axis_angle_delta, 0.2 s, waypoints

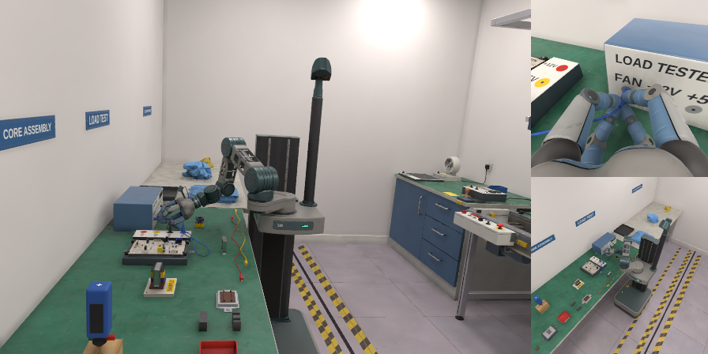R 16 -543 50, 31 -86 -41, -78 2 -63, 1, tips 0 -10 155, 19 0 156, 0 10 156, -7 0 156. Base. Camera 1808 -324 607, -97 14 -18, 13 99 6

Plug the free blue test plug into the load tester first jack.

position: 0.0 0.0 0.0; rotation: 0.46 -0.08 0.89 0.3; gripper: 2.6; thumb: 0.0 -1.3 0.2; index: 0.2 0.0 0.1; middle: 0.0 1.3 0.1; ring: -1.7 0.0 0.1
base: 0.0 0.0 0.0
